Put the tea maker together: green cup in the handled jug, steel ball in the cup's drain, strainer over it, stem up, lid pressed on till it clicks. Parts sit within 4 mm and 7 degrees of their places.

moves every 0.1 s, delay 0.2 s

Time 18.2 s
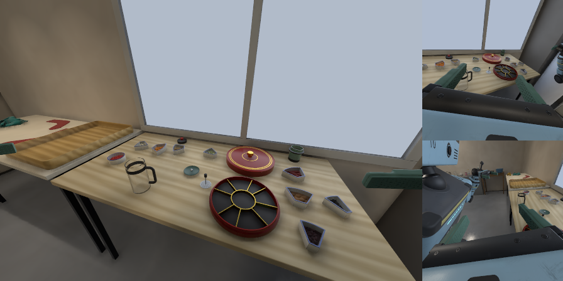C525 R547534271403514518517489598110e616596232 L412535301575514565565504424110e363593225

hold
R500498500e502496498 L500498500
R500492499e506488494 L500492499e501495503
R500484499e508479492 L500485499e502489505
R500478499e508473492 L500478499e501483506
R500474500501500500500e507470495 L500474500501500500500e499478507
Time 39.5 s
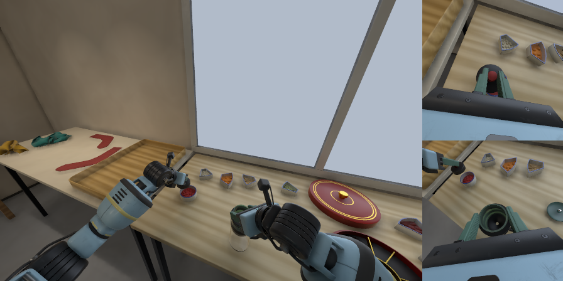C525 R525608330473568568593500537058e594606251 L466618387525569568594500466020e410603289

hold
hold
R500501501500500500516
hold
hold
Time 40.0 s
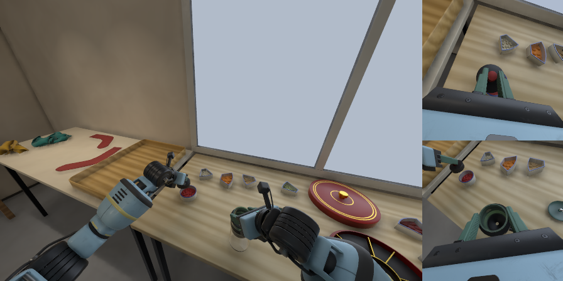C525 R525609330473568568593500537058e594606251 L466618387525569568594500466020e410603289

R500500500
hold
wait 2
R502490495
R506479490
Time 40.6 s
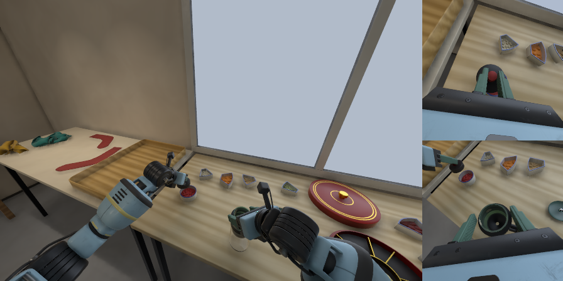C525 R525609330473568568593500537074e594606250 L466618387525569568594500466020e410603289

R517475494
R528478500499501500500
R539486502499506500500
R544494498499511500500
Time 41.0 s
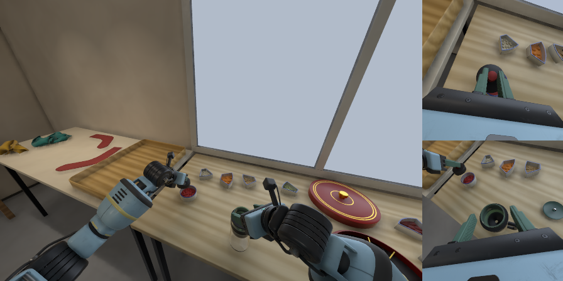C525 R530601328473568568593500537074e600602251 L466618387525569568594500466020e410603289

R540500490498515500500
R534503486498518500500
R530511491498519500500
R530519500498518500500
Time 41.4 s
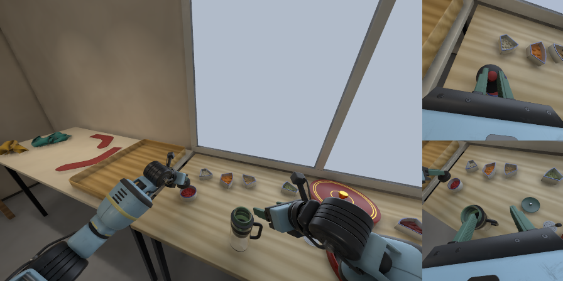C525 R548599325485569571598501520074e607601245 L466618387525569568594500466020e410603289

R529528510498518500500
R528535518498518500500
R525539524498516500500
R522540527499514500500e497499505
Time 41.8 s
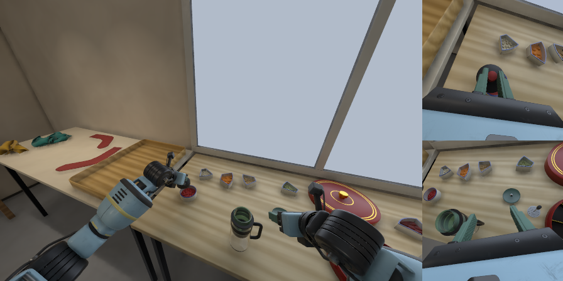C525 R561608327505571570600501492074e606605240 L466618387525569568594500466020e410603289

R520541528499513500500e505486512
R520539529499512500500e506480517
R516532524499510500500e501484517
R512524517499508500500e498489513
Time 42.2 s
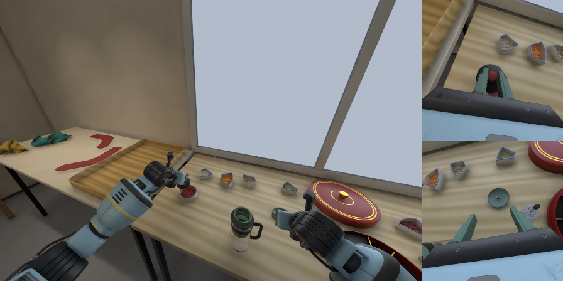C525 R571626338520573565596500470074e607602245 L466618387525569568594500466020e410602289

R505512509e498494508
hold
R500500500
hold
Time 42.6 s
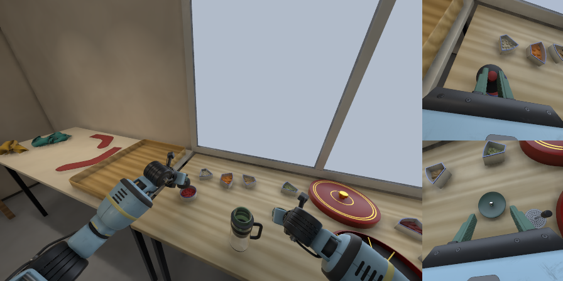C525 R575635345526574563592500462074e606599248 L466618387525569568594500466020e410603289

hold
hold
R502504507500500500460
R505508514500500500460
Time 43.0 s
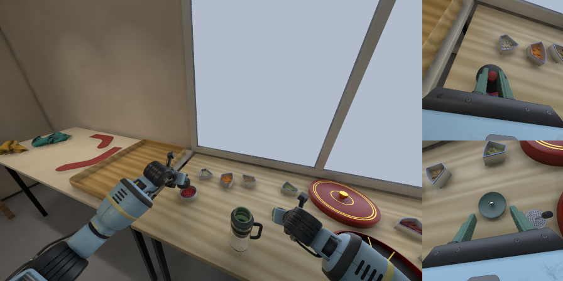C525 R575635345526573563592500462074e606599248 L466618387525569568594500466020e410603289

R506510518500500500460
R506509518500500500467e495494510
R504509513e498492509
R504510508e499495506
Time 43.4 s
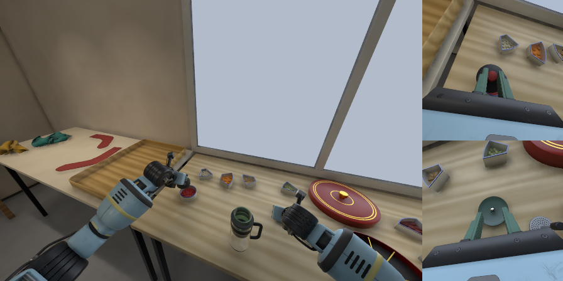C525 R577638352526574562592500462027e603598252 L466618387525569568594500466020e410603289

R502509505e498499503
R501507504e497500502
R500504502
hold
